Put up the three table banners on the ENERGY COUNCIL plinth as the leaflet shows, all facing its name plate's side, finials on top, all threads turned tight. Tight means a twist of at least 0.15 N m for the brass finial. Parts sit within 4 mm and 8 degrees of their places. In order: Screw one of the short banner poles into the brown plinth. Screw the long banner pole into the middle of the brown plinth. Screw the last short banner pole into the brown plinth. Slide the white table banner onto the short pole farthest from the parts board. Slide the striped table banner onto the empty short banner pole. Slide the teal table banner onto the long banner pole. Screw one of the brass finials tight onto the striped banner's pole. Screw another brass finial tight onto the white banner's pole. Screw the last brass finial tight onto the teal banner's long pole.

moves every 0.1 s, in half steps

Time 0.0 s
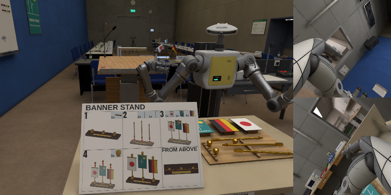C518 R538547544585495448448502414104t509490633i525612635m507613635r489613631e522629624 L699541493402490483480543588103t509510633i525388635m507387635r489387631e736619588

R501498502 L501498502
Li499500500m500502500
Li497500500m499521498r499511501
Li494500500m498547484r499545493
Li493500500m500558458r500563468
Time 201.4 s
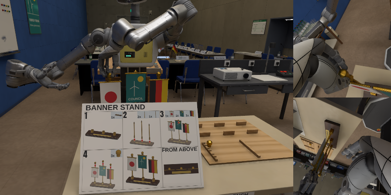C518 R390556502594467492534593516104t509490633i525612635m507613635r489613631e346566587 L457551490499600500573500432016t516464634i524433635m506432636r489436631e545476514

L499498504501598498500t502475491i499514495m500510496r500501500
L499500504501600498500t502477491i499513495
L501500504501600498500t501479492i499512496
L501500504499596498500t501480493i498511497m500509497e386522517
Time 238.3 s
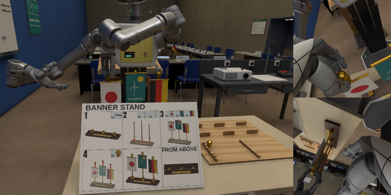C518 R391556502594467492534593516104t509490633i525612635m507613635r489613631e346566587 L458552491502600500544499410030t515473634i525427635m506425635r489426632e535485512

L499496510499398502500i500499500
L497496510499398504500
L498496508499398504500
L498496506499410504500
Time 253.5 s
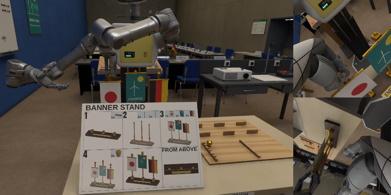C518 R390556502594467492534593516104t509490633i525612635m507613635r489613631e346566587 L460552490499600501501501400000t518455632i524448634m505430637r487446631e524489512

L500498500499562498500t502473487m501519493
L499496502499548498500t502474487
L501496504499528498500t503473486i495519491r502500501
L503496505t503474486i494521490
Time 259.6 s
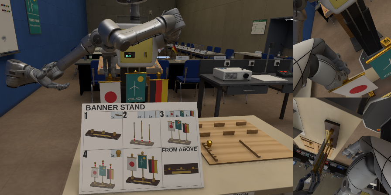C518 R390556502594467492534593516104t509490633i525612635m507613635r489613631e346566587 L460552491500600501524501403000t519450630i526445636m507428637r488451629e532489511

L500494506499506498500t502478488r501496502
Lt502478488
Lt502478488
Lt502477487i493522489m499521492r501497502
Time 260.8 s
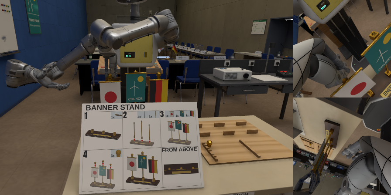C518 R390556502594467492534593516104t509490633i525612635m507613635r489613631e346566587 L460552489500600500498500400000t519446630i526442637m507428638r488453629e523490513

Lt501481489i494523490m500518493
Lt499491495i496516493m499514494r500491503
Lt496514503i499497499m499500498r501477504
Lt494530505i500484500m499491499r500470504
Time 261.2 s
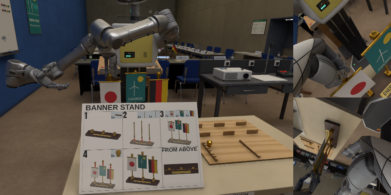C518 R390556502594467492534593516104t509490633i525612635m507613635r489613631e346566587 L460552489500600500498500400000t519448629i526439637m507424639r488449628e523490513

L503492505t494534505i498481499m499492498
Lt495529502m499497497r501479501
Lt499509500i499493499m500500498r501492499
Lt500499500r501497499
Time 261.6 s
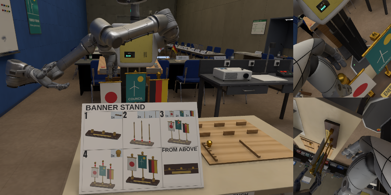C518 R390556502594467492534593516104t509490633i525612635m507613635r489613631e346566587 L460551490500600500497500400044t513481634i525422636m506420636r489420632e523490513

hold
Lr500501500
hold
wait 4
L503500503
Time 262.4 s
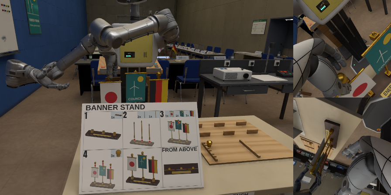C518 R390556502594467492534593516104t509490633i525612635m507613635r489613631e346566587 L460551489500600500497500400040t514477634i525422636m506421635r489421631e523490513

hold
L503498503
hold
L503492505
L503470505
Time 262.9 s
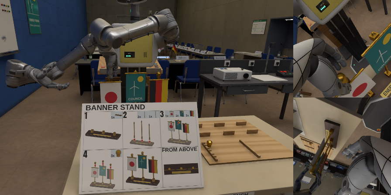C518 R390556502594467492534593516104t509490633i525612635m507613635r489613631e346566587 L460551490500600500497500400040t514477634i525422636m506421635r489421631e523489513

L506442502498502499500t500501500i500499500m500499500r500499500
L522416496495508503500
L544410489490518506500e524436511
L573436483483532508500
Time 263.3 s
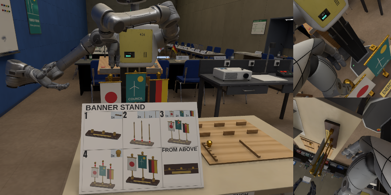C518 R390556502594466492534593516104t509490633i525612635m507613635r489613631e346566587 L464536488498600496491496401041t514478634i525421636m506420635r489420631e527479514

L596472476477546508500
L609502472476554504500
L614520471475558500500
L613534473476558496500
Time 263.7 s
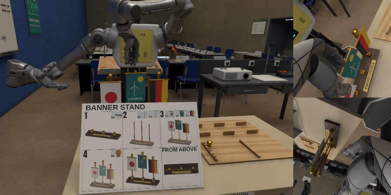C518 R390556502594467492534593516104t509490633i525612635m507613635r489613631e346566587 L485535481489598481456479413042t514478634i525421636m506420635r489420631e544469516

L611544474479558492500
L611554474482556489500
L609562474485556486500e559500510
L606568475488556484500e553502510
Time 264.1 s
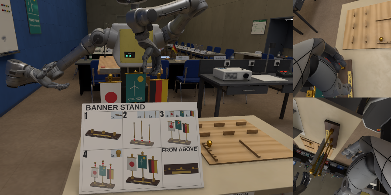C518 R390556502594467492534593516104t509490633i525612635m507613635r489613631e346566587 L508546475486595473423472442042t514478634i525421636m506420635r489420631e560467519

L604570476488556482500
L602574476490558483500
L599576477493558481500
L596578476495558480500
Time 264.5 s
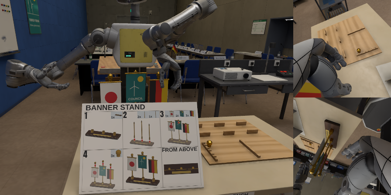C518 R390556502594467492534593516104t509490633i525612635m507613635r489613631e346566587 L529561469486595473404480481042t514478634i525421636m506420635r489420631e572470522

L591578477497558481500
L587576478499560481500
L582576481499560481500
L578574482501560482500
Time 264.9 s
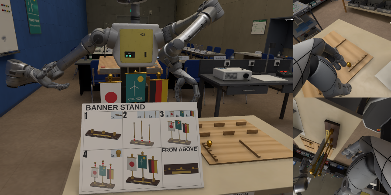C518 R390556502594467492534593516104t509490633i525612635m507613635r489613631e346566587 L547577464488597478403493524042t514478634i525421636m506420635r489420631e582476524

L574572481503558482500e531528506
L567568481505560483500e528530505
L563564482506560485500e529530508
L559562483508560486500e525530507
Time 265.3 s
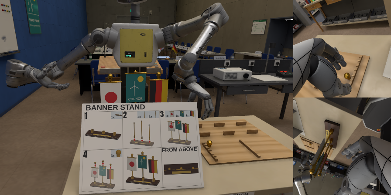C518 R390556502594467492534593516104t509490633i525612635m507613635r489613631e346566587 L561592460492599487422502562042t514478634i525421636m506420635r489420631e589481526

L554558484510558486500
L548554484509556488500
L543550485509550490500e527544507
L534542489508538492500e525546507
